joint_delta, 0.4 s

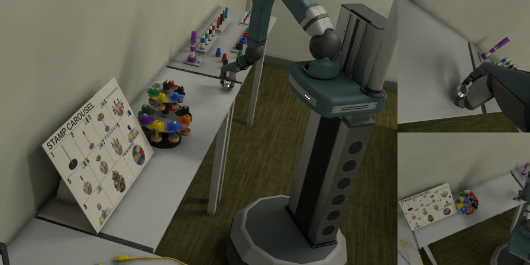R joints 67 48 131 -36 0, 247 -394 21, 0 0 -100, 40 -92 0, 16, tips 15 25 124, 15 68 125, 6 44 73. Torso joints 701. Base. Camera 1073 1408 1071, -31 -77 -55, -95 31 9

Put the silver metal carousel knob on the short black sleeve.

R436392555551497485t500511498i501489498m500500495 B500500500
